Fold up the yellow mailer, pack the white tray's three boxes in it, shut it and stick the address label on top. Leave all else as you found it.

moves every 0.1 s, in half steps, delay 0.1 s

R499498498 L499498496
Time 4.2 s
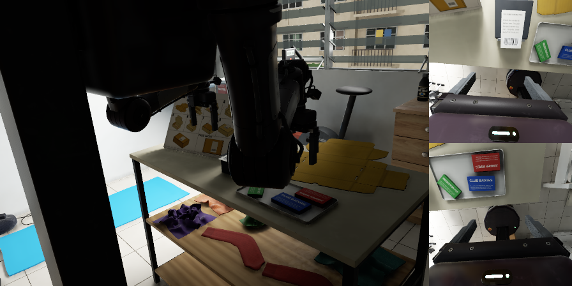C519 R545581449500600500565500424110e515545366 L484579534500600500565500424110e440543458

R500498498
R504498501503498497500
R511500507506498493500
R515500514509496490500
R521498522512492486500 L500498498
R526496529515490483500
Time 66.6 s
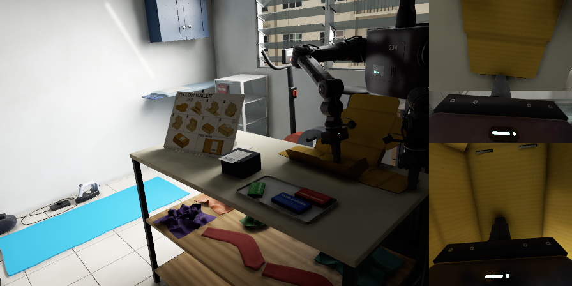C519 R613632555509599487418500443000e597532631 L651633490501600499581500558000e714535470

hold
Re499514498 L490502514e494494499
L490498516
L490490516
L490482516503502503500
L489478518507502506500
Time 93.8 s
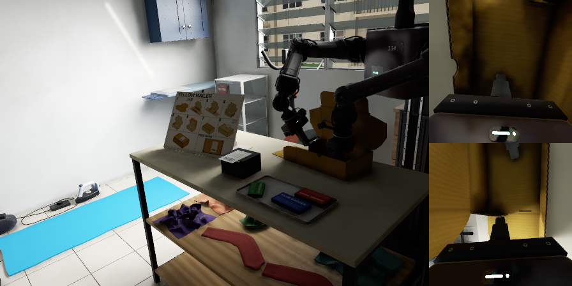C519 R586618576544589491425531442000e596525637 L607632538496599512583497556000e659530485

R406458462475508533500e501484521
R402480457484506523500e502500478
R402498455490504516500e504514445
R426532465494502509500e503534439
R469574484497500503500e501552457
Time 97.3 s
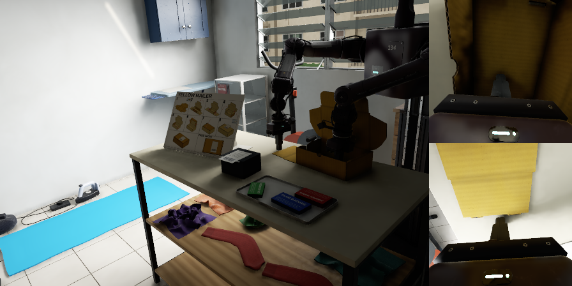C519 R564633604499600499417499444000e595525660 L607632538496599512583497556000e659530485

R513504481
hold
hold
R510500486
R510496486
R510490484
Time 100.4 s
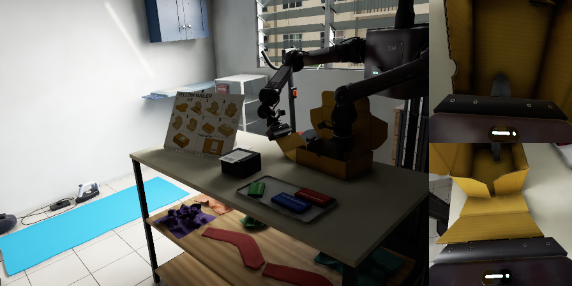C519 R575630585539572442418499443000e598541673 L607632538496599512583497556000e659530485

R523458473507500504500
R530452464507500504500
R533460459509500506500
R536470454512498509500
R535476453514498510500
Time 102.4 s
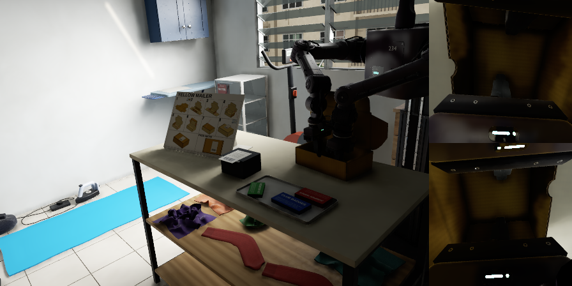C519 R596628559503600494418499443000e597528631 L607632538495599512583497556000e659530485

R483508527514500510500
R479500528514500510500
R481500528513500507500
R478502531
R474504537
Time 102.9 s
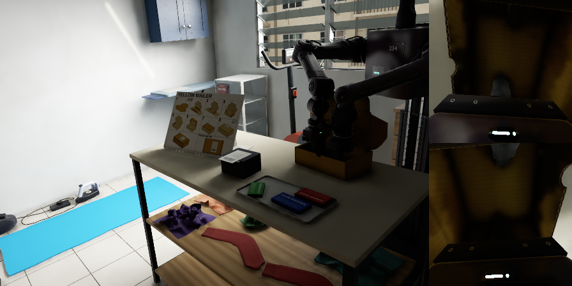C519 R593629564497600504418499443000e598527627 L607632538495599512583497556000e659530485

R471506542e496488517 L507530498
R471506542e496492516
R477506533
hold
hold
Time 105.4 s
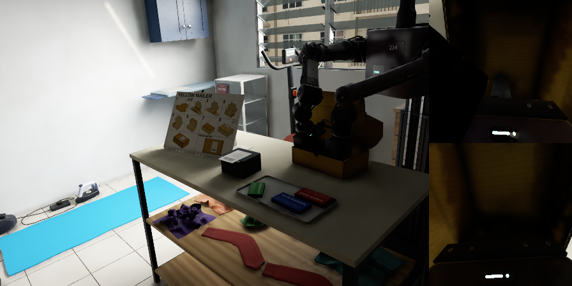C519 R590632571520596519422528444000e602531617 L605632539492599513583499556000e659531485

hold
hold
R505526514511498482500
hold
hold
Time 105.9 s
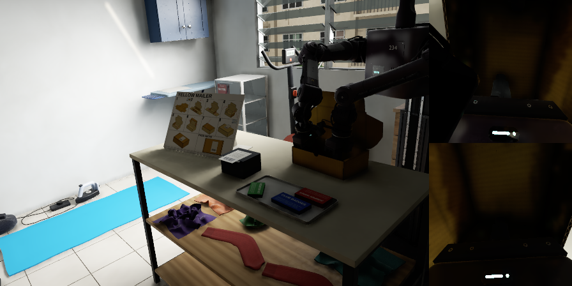C519 R590632571520596520422528445000e602531617 L605632539493599513583499556000e659531485

R505492497505498489500 L508490485497500495500
R501458482501498496500e510468486 L499448479494500499500
R485428469491498512500e501436511 L474408479491500510500
R470406465478500530500e492426541 L472394479488502515510
R458402471470500536500e490432557 L469400482485516517508
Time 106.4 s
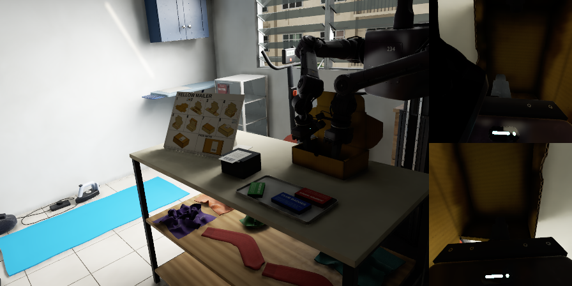C519 R586621565512598514420518442000e602523618 L602619533489599508583504556000e661525484

R452408478468498535512e493442562 L464416487482534514514
R451418506470494521500 L461442492482554508500
R456426543474488506526 L466466496481566503517
R466438576479484495500 L473482501481570501500
R476448593483482487527 L478486505481572501526e482474524
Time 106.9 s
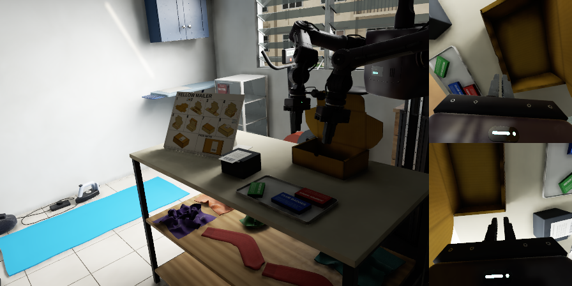C519 R573598567493599487423486437020e599507642 L593602530481598499597519512007e661513487

R482452596484482483500 L482488508481572501500
R483456591485484484500 L482488508482572499513
R490474555490490489500 L480492505482572499500
R498492516497496495500 L481494503482572499509
L481494503482572499500e485480525
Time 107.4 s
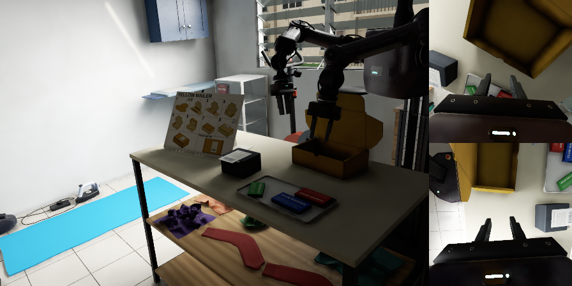C519 R568587588507596474430486430040e602505670 L586599532480598495582514444049e657507493

L481492503482572499509e487478526
Re500494492 L484492504484568500500e488482524
R503500503 L486492507486560499500
L490494506490540499500
L496498501494520500500
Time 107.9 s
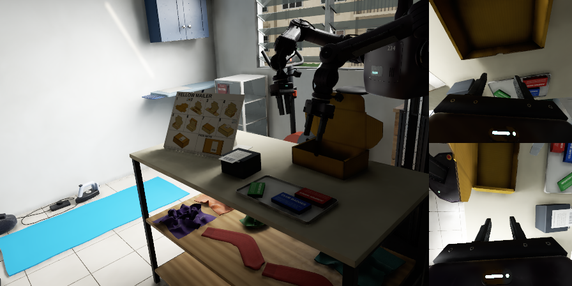C519 R569587588507597475431487429040e602504669 L581597533477597493533501406060e655501499

hold
hold
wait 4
R504500501
hold
hold
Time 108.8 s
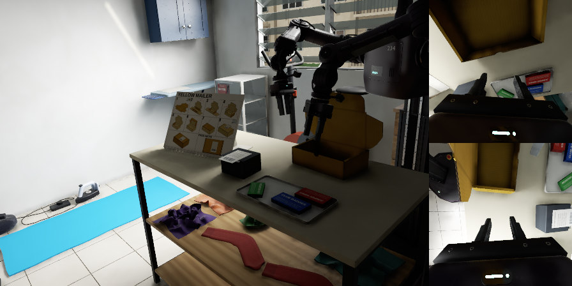C519 R569588588507597475430487429040e602504669 L581597533477597493528500404060e654501499

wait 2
R505498497 L507500496 B500500498
R506498491500498500500 L511500490500498500500 B501500495
R508498485500496500500 L512498486500496500500 B502499493
R507500481500496500500 L515498483500496500500 B502498491
R510500478500496500500 L518500480500496500500 B502498489
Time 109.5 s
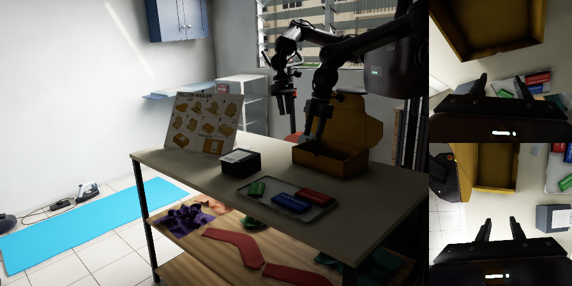C519 R569587588507597475431487429040e602504669 L581597533477597493529500404060e654501499

R513498474500494500500 L522498479500494500500 B502499487
R514498470500494500500 L525498473500494500500 B503498485
R515500467500494500500 L529498468500494500500 B503498483
R515500465500492500500 L527498468500492500500 B504498482
R516500463500492500500 L529500466500492500500 B504498480
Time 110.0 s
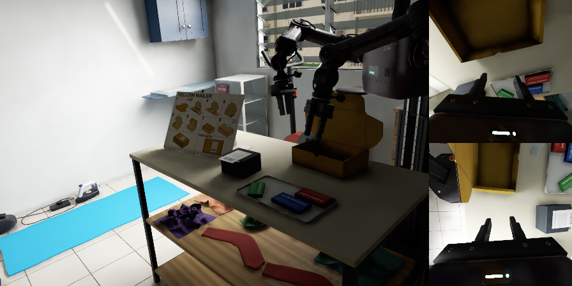C519 R569588588508597475431487429040e602504669 L581597533477597493528500404060e652501496

R516498461500492502500 L532500463500492500500 B504497479
R517498459500492502500 L535498461500492500500e531500475 B504497478
R519498457500492500500 L536498462500490500500e531498477 B504497478
R519498457500490500500 L535498461500490500500 B504497477
R518498455498490500500 L535500461500492500500 B505497477
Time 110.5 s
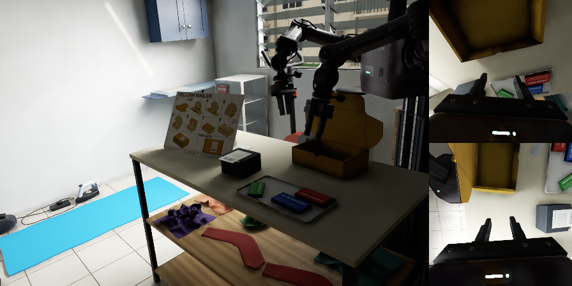C519 R569587588507597476430487429040e603504668 L581597533477597493529500404060e650501493

R517500457498492500500 L535498461500492500500 B505497477
R517500457500492500500e498496458 L535498459498490500500 B504497477
R519498459500490500500 L534500463498490500500 B504497478
R518496461500490502500 L534498465500492500500 B504497479
R518500463500492502500 L532498465500492500500 B504498480
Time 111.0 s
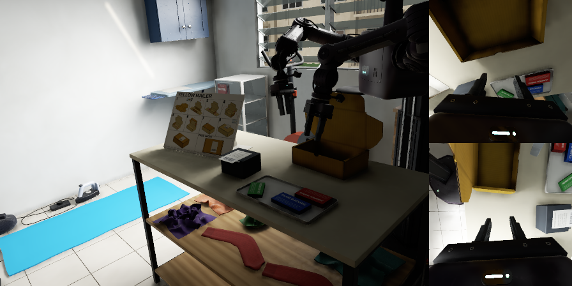C519 R569587588507597475431487429040e605503668 L581597533477597493528500404060e647504490

R515500465500494500500 L529498466500492500500 B504498481
R513498466500494500500 L528498470500492500500 B504498482
R514498470500494500500 L525498473500494500500 B503498484
R512498476498494500500 L524500477498494500500e519504488 B502498486
R511498480498494500500 L519498480 B502498487
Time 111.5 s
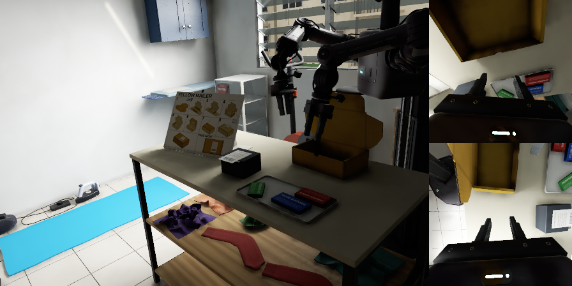C519 R569588588507597475430487429040e607503667 L581597533477597494528501404060e646508487

R510498484500496500500 L516496485500496500500 B502499489
R508500485500498500500 L513498489500496500500 B502499492
R505500489500498500500 L511500490 B502499494
R503498495 L507500496
R504498501 L504498499 B500500499
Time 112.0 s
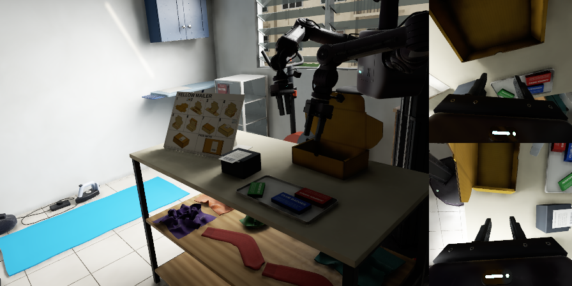C519 R569588588507597475430487430040e608504667 L581597533476597494528500404060e646510487

hold
hold
hold
hold
L487506470506470500500e500524494
L474516440512440501503
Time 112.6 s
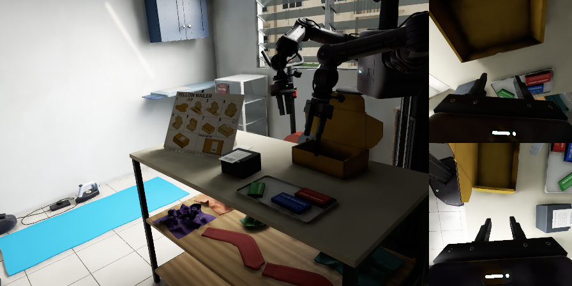C519 R569587588507597475430487430040e608504667 L581597533476597493528500404060e646510486

L469520426514430501500
L469518428512430501504e497524495
L468518430513430499500
L470518433513430499505
L468516432512430501500
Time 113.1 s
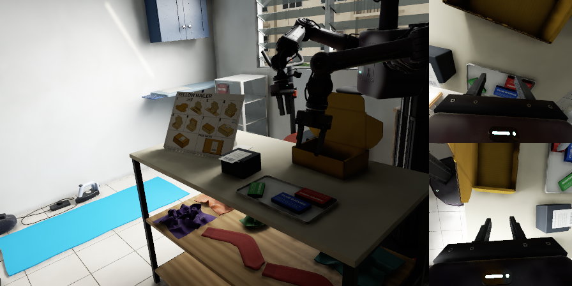C519 R569588588507597475430487430040e608504667 L572603514482598492579510440064e647518484

L468516430512430501500
L470518431514430501500
L470518431514430501500
L468516430512430501500
L467516434512432501504e458504520
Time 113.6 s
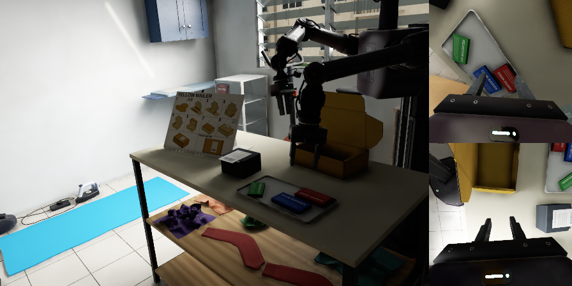C519 R569588588507597475430487430040e608504667 L563608494486599495599514506065e643521485

L471516437510436501500e457504522
L473512444510442501500e459508523
L485508463506462501500
L494502484502482500500
hold
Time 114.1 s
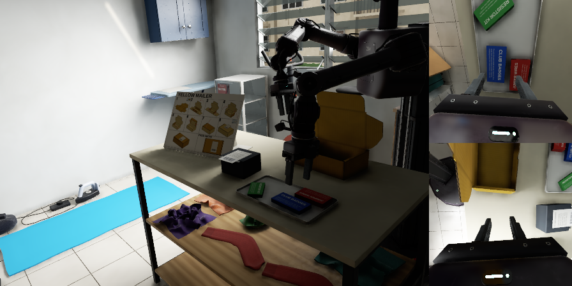C519 R569588588507597475430487430040e608504667 L555613478489599498581510558069e634523489

hold
hold
hold
hold
hold
L503496503
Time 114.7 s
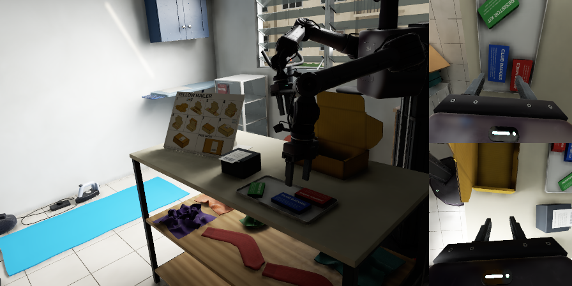C519 R569588588507597475430487430040e608504667 L555613477489599498579510560069e634523489

hold
L503496505
hold
hold
hold
L491522502503500497496
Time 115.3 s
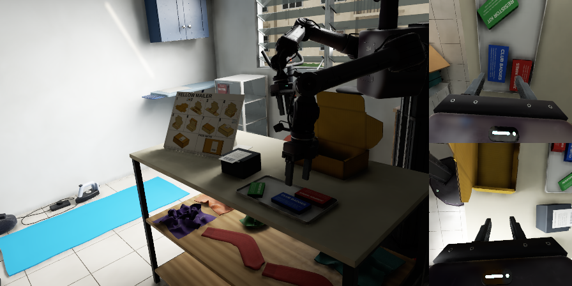C519 R569588588507597475430487430040e608504667 L555613478489599498579510560069e634523489

L481548503508500492500e435534543
L478556507509500490500e428544558
L482552506507500489500e429548562
L493536504e456538545
L501524504e479526519
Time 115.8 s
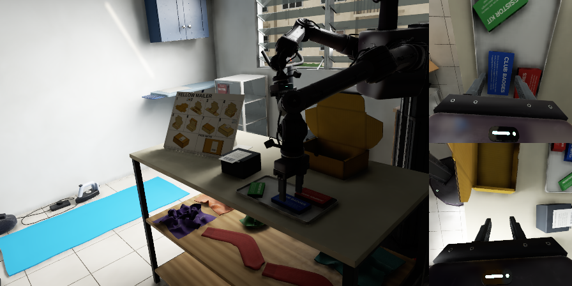C519 R569588588508597475430487430040e608504667 L549626478497600504580500560065e620531500

L506522501e484520513
L505520503
L503510505
hold
hold
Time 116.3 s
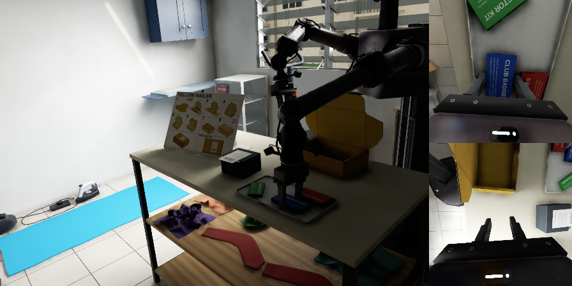C519 R569588588507597475430487430040e608504667 L549631478497600504580500560065e618535502

L505496503500500500497
hold
hold
hold
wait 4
L504498501500500500497
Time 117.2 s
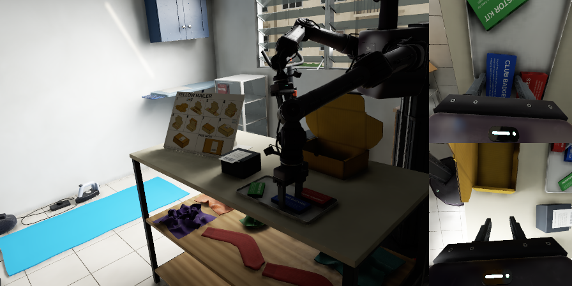C519 R569588588507597475430487430040e608504667 L549631478497600504580500560062e618535502

hold
L505496503500500500497
L505496503
L503496503500500500497
hold
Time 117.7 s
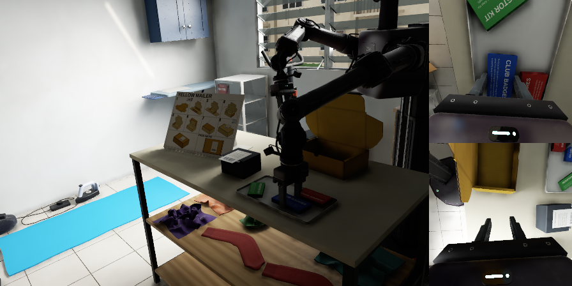C519 R569588588507597475430487430040e608504667 L549631478497600504580500560057e618535502

L505498503500500502497
L505498503500500502497
L506496501500500500497
L503496503500500500497
L503498503500500500497
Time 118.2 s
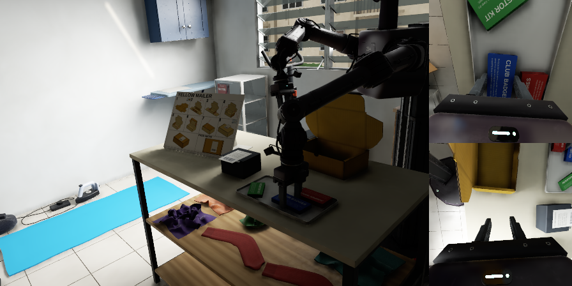C519 R569587588507597475430487430040e608504667 L549631478497600504580500560057e618535502

L505498503500500500497
L505496503
L505496503500500500497
L503482503498500501500
L505458503495500505497
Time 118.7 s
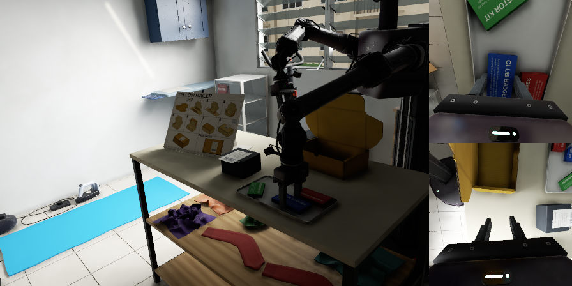C519 R569588588507597475430487430040e608504667 L549631478497600504580500560057e618535502

L512440511494506507500
L525434525494516507500
L534440544492530506500
L548452562491546504500
L554460573492554500500
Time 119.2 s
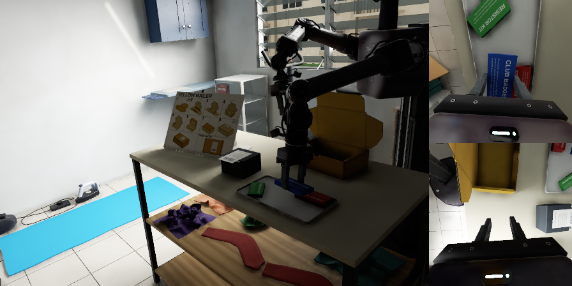C519 R569587588507597475430487430040e608504667 L553617483491600499587508549057e631526491

L555464576492556498500
L557466578492558498500e533484486
L557466576492558500500
L557468578494556499500
L558474583497554497500
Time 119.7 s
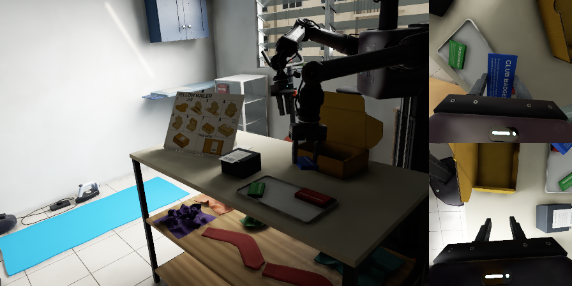C519 R569588588507597475430487430040e608504667 L568607504489599496599510496057e644522484

L554484588497550495500
L551496591500544492500
L550504595502542490500e471484515
L548506597502540490500
L546506596504538491500
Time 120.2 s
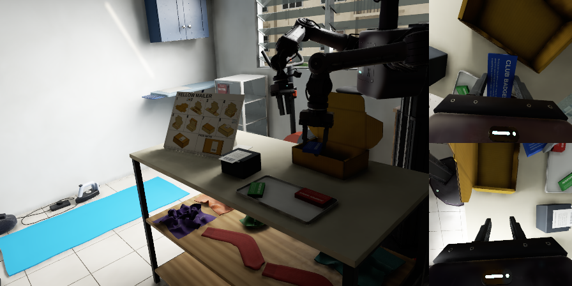C519 R569587588507597475430487430040e608504667 L582604528493600498588505452057e644520485

L546508594504538491500
L549508593505538489500
L548506595504538491500e446482544
L537506573502528492500
L518500534501512496500
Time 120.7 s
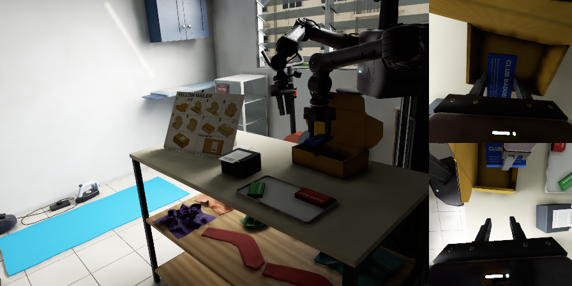C519 R569588588507597475430487430040e608504667 L595607554502600503564500423057e631516493

hold
L502498499
hold
hold
hold
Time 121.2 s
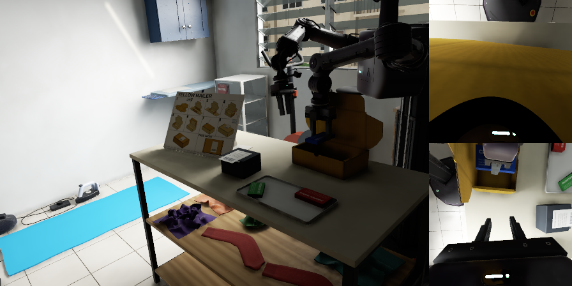C519 R569588588507597475430487430040e608504667 L597607558504600503560500420057e629515495

L499498504
hold
L500498502
hold
hold
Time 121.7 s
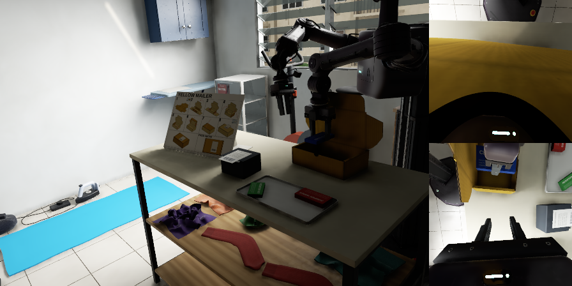C519 R569588588507597475430487430040e608504667 L596607558504600503560500420057e628515495

L504528501
L502560500
L502570500
L502566500
L502560500
